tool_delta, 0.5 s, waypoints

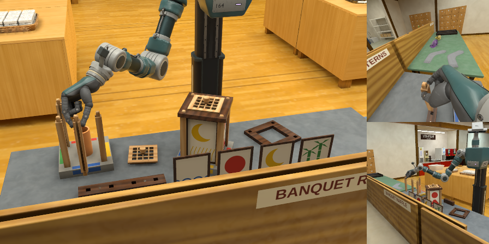R -295 538 897, 11 72 -68, -98 -3 -19, 5, tips 16 32 124, 16 60 125, 7 45 62, -10 43 56, -22 41 51. Base. Camera 800, 0 51 86, 100 0 0

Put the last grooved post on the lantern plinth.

R575508392500500500495t503526489i505474488m500499501r500500500l500500500
